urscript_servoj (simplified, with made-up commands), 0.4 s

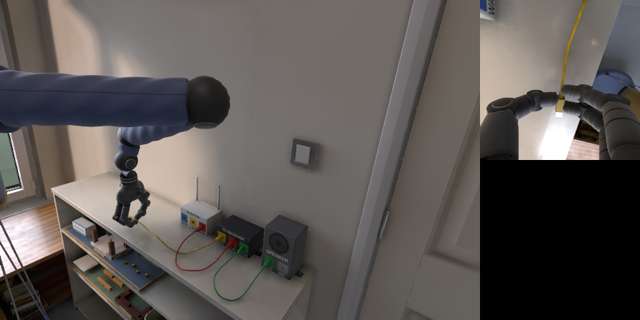R joints 95 40 -120 133 -64 -19 -18, 523 -163 37, 7 6 -100, -96 -27 -9, 5, tips 0 -14 157, 15 11 159, -15 15 160. Torso joints 736. Camera 112 -1080 652, 69 64 -34, 69 -72 6
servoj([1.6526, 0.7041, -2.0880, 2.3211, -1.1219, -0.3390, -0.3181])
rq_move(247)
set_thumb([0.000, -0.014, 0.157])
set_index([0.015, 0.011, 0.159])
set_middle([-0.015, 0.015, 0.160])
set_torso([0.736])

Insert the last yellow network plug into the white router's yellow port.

servoj([1.7449, 0.8017, -2.0718, 2.3628, -1.1560, -0.3147, -0.0308])
rq_move(255)
set_thumb([0.000, 0.007, 0.143])
set_index([0.015, -0.005, 0.149])
set_middle([-0.015, -0.004, 0.148])
set_torso([0.737])
